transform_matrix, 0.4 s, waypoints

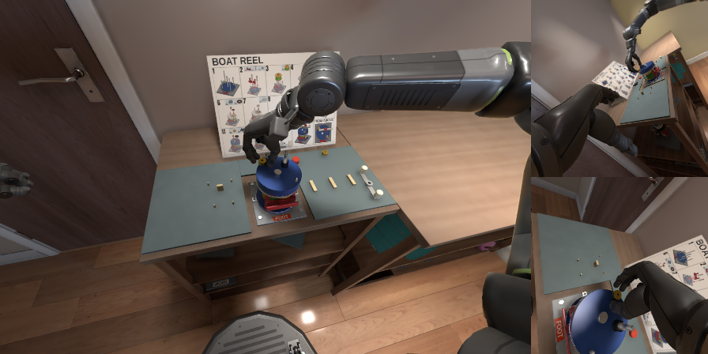R 486 -97 132, -2 -5 -100, 69 72 -5, 26, tips 15 27 125, 24 67 126, 6 67 126, -10 40 66, -21 39 59. L 389 346 186, 21 -45 -86, -37 78 -50, 96, tips 15 12 123, 21 -106 124, 4 -106 125, -13 -107 122, -28 -104 102. Base. Head -13 40. Camera 157 -17 460, 63 -17 -76, -22 -97 4
right matrix: -0.722 0.692 -0.020 0.486 0.692 0.720 -0.053 -0.097 -0.022 -0.053 -0.998 0.132; gripper: 0.026; thumb: 0.015 0.027 0.125; index: 0.024 0.067 0.126; middle: 0.006 0.067 0.126; ring: -0.010 0.040 0.066; little: -0.021 0.039 0.059
left matrix: -0.906 -0.367 0.213 0.389 -0.424 0.783 -0.455 0.346 0.000 -0.502 -0.865 0.186; gripper: 0.096; thumb: 0.015 0.012 0.123; index: 0.021 -0.106 0.124; middle: 0.004 -0.106 0.125; ring: -0.013 -0.107 0.122; little: -0.028 -0.104 0.102
base: 0.000 0.000 0.000
head: -0.227 0.697

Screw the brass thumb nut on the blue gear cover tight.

right matrix: -1.000 -0.018 -0.016 0.488 -0.017 0.998 -0.057 -0.099 0.017 -0.056 -0.998 0.132; index: 0.024 0.068 0.125; middle: 0.006 0.068 0.126; little: -0.021 0.039 0.060
left matrix: -0.906 -0.366 0.214 0.389 -0.424 0.784 -0.454 0.345 -0.002 -0.502 -0.865 0.186
head: -0.230 0.697
